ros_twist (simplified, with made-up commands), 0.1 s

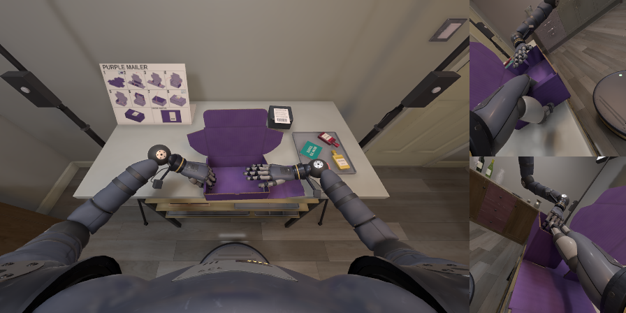R 404 -118 309, -10 55 -83, 8 84 54, 29, tips 54 104 74, 27 143 97, 4 154 102, -18 145 97, -40 122 87. L 397 119 317, -11 -19 -98, 4 98 -19, 3, tips 17 -44 121, 22 -62 125, 4 -61 124, -12 -61 121, -27 -62 109. Base. Head 0 54. Camera 123 0 919, 58 0 -81, 0 -100 0

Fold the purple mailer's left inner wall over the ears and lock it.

right_twist: {linear: {x: 0.000, y: 0.000, z: 0.000}, angular: {x: 0.00, y: 0.00, z: 0.00}}
right_gripper: {position: 0.030}
right_thumb: {thumb_x: 0.000, thumb_y: 0.000, thumb_z: 0.000}
right_index: {index_x: 0.000, index_y: 0.000, index_z: 0.000}
right_middle: {middle_x: 0.000, middle_y: 0.000, middle_z: 0.000}
right_ring: {ring_x: 0.000, ring_y: 0.000, ring_z: 0.000}
right_little: {little_x: 0.000, little_y: 0.000, little_z: 0.000}
left_twist: {linear: {x: -0.029, y: -0.001, z: 0.023}, angular: {x: 0.00, y: 0.61, z: -0.09}}
left_gripper: {position: 0.000}
left_thumb: {thumb_x: -0.010, thumb_y: 0.130, thumb_z: 0.070}
left_index: {index_x: 0.000, index_y: -0.090, index_z: 0.030}
left_middle: {middle_x: 0.000, middle_y: -0.040, middle_z: 0.020}
left_ring: {ring_x: 0.000, ring_y: -0.020, ring_z: 0.010}
left_little: {little_x: 0.000, little_y: 0.000, little_z: 0.000}
cmd_vel: {linear: {x: 0.000, y: 0.000}, angular: {z: 0.00}}
head: {pan: 0.00, tilt: 0.00}
